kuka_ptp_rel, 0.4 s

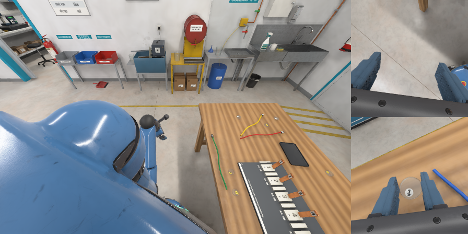R joints 40 38 58 -21 -56 -150, 589 -721 83, 31 -63 -71, -90 -43 0, 38. L joints 43 -3 136 12 -109 121, 374 429 134, 42 12 -90, -32 -91 -27, 94. Torso joints 707. Base. Head 42 47. Camera 90 53 772, 51 45 -73, 66 -75 0

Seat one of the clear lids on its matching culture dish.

R: PTP_REL {A1 -1.10, A2 1.39, A3 13.99, A4 0.87, A5 -15.15, A6 -3.26}
R: GRIP(35.0)
L: PTP_REL {A1 0.08, A2 0.00, A3 0.01, A4 0.06, A5 -0.02, A6 -0.04}
